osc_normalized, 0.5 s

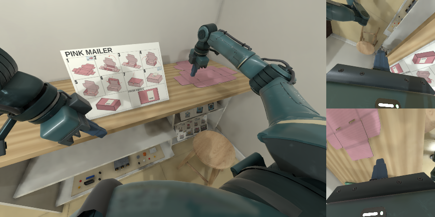R 577 -446 911, 24 -4 -97, -96 11 -24, 0. L 334 43 940, 10 -36 -93, 97 26 0, 0. Base. Head -25 42. Camera 105 -35 1183, 67 -31 -67, -42 -91 0

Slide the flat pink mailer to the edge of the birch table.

[0.000, 0.000, 0.000, 0.000, 0.000, 0.000, 1.00, 0.000, 0.000, 0.000, 0.000, 0.000, 0.000, 0.99, 0.768, -0.416, 0.087, 0.000, 0.000]
